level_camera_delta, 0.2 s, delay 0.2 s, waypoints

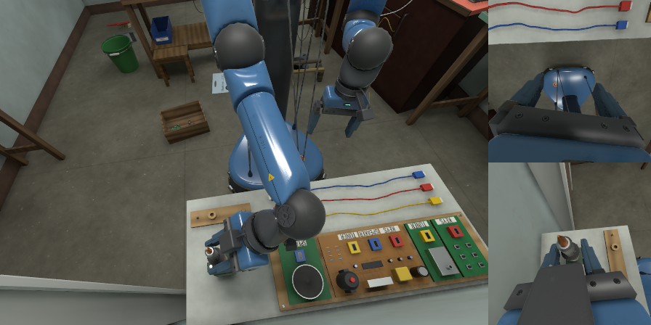R -94 487 72, -69 71 -16, -22 0 98, 43. L 205 491 396, -10 99 -8, -99 -9 9, 94. Base. Camera 637, -6 85 52, 100 7 0

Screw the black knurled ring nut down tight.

R500500499500489499500 L501500500 B500500500
